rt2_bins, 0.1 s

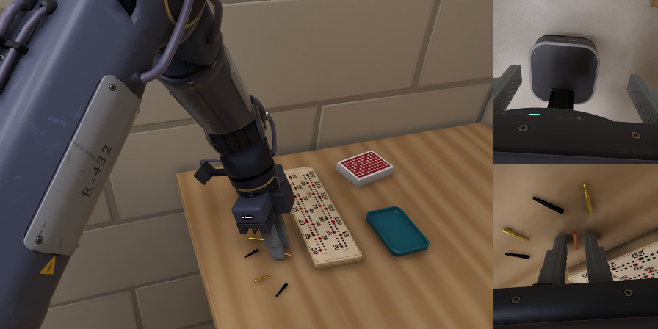R 321 -603 18, -24 -25 -94, 72 -69 0, 18. L 443 -49 292, 0 0 -100, 0 -100 0, 110. Camera -83 -354 532, 72 -34 -60, -41 -91 2

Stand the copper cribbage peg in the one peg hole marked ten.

0 128 128 127 128 128 128 212 128 128 128 128 128 128 0
